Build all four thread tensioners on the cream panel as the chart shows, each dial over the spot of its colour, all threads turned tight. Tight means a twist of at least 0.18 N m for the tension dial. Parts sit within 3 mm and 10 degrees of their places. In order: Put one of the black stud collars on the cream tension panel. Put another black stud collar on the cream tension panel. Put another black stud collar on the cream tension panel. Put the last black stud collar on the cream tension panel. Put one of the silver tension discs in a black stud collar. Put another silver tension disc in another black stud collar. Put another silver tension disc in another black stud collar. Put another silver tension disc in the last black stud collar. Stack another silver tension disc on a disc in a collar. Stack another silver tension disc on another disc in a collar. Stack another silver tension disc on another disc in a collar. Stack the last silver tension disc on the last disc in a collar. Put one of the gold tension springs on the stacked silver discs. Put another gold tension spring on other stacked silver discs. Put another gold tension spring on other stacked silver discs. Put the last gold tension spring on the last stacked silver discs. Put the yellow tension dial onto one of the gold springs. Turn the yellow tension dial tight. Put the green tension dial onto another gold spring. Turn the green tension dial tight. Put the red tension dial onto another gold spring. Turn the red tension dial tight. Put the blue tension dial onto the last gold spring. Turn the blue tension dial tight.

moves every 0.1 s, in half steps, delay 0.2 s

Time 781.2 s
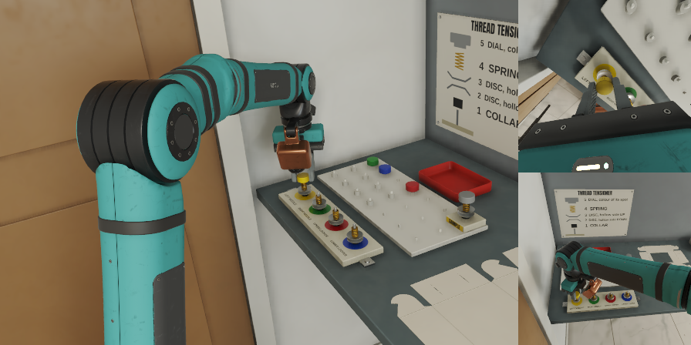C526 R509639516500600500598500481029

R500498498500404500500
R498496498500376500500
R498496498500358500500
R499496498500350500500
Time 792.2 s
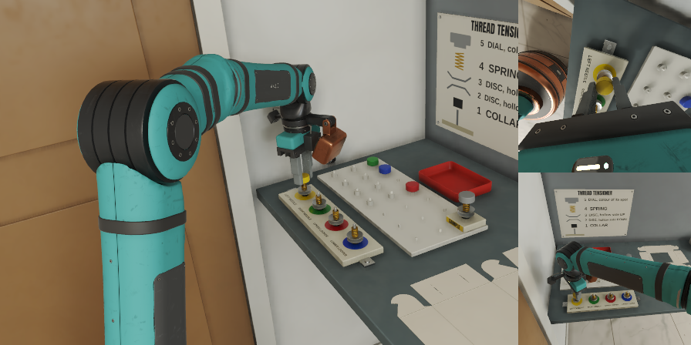C526 R509639516500600500577500564029

R500498500500626500500
R500498500500602500500
R500496498500566500500
R500496498500536500500
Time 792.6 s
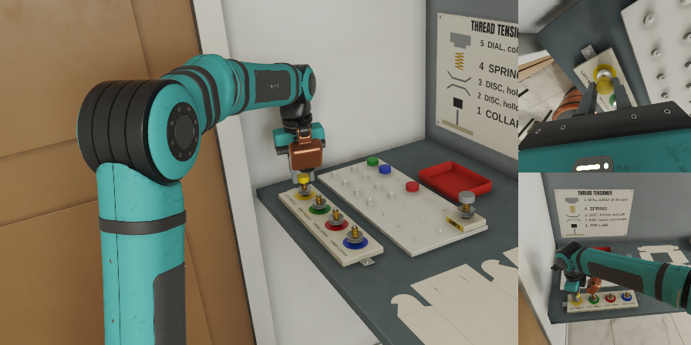C526 R509639516500600500600500504029

hold
hold
hold
hold
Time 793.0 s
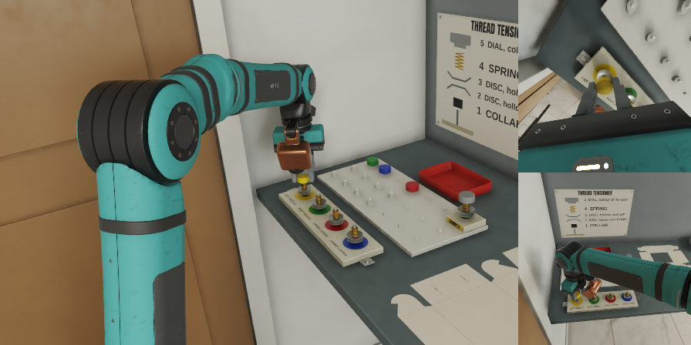C526 R509639516500600500598500481029

R500496500502474500510
R500496500502446500509
R500498498500410500500
R498498498500382500500
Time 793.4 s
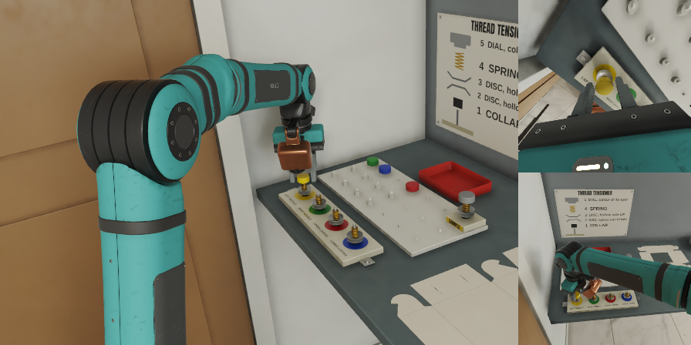C526 R509639516500600500599500487039

R498498498500364500500
R498496498500356500500
R499496497500354500500
R499496497500354500500
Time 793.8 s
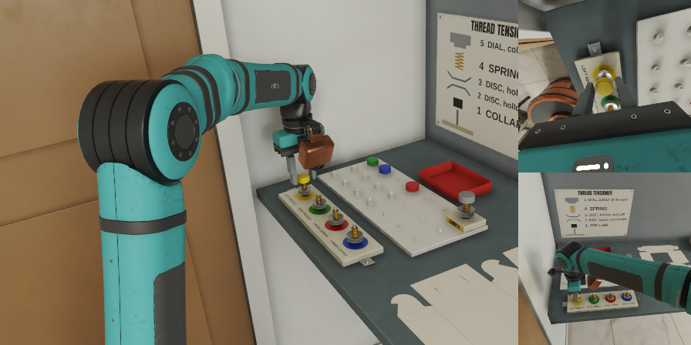C526 R509639516500600500588500547038

R499496499501354499500
R499496498502354499500
R499496496502354499500
R499498496500354500500
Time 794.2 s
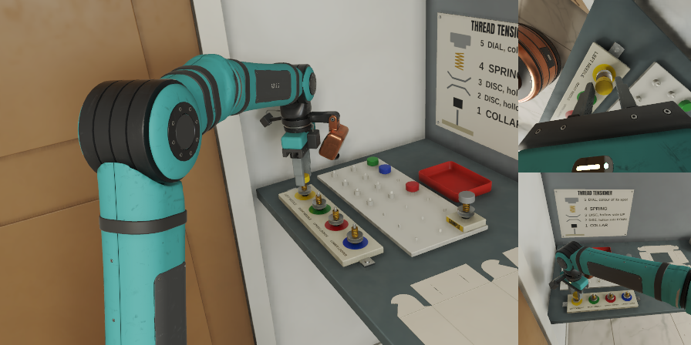C526 R509639517500600500518500598038

R498498496500354500500
R498498498500358500500
R499496497500376500500
R500496497500406500484
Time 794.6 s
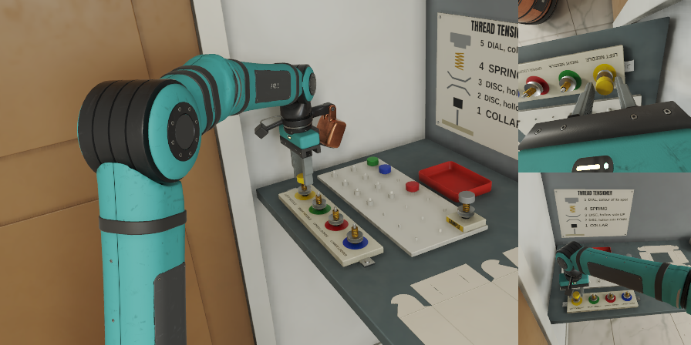C526 R509639516500600500442500581038

R499496499501464499500
R499496498502524499500
R499498498502582499500
R499498498500620500500
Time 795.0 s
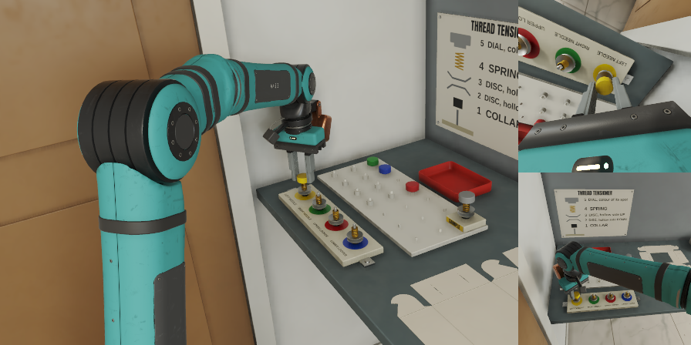C526 R509639516500600500417500555029

R500498497500642500491
R500498497500650500500
R499498497502652501500
R499498498502652501500
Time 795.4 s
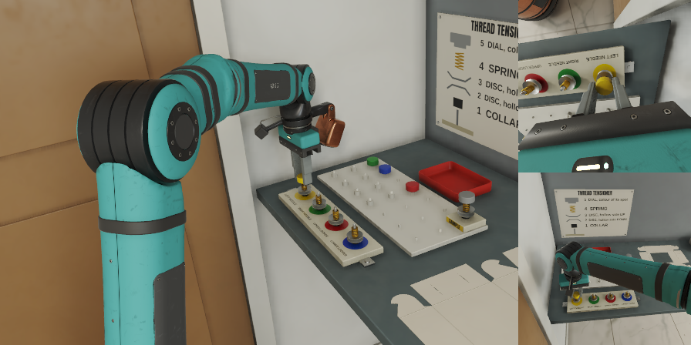C526 R509639516500600500465500594029

R500498498502652500500
R500498498500652500500
R499498498500642500500
R499498498500624500500
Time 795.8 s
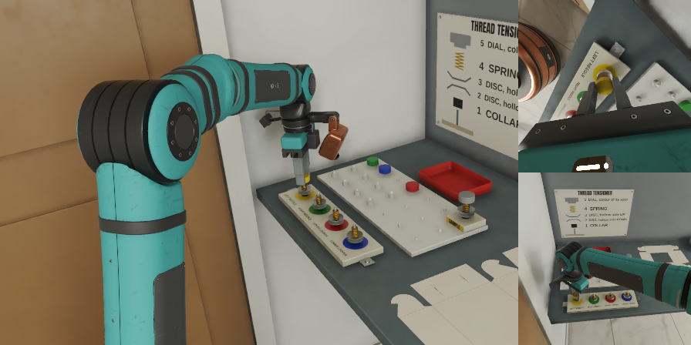C526 R509639516500600500546500589029

R499496499500600500500
R498496499500576500500
R499496497500552500500
hold
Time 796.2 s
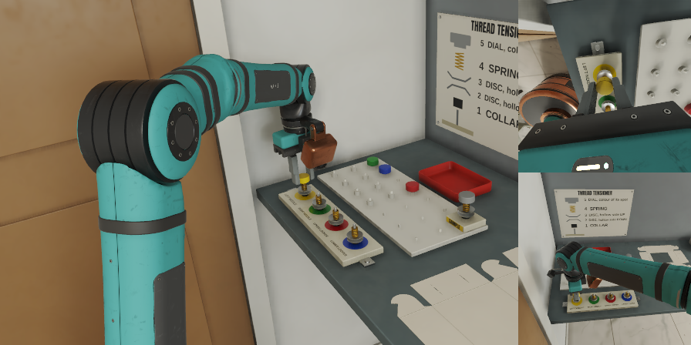C526 R509639516500600500591500542029

hold
hold
hold
R501496498500504500510
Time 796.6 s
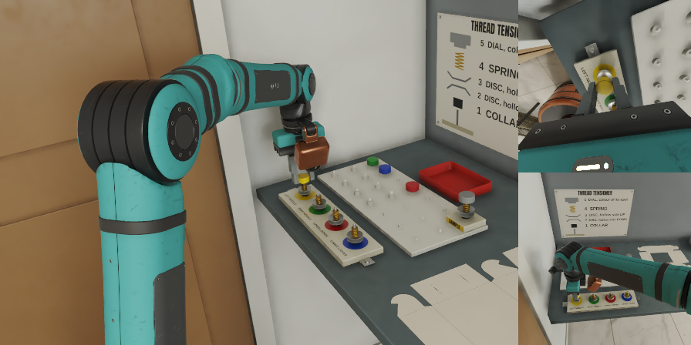C526 R509639516500600500596500527028

R501496498500504500509
hold
R498482499
R498458499502498501500
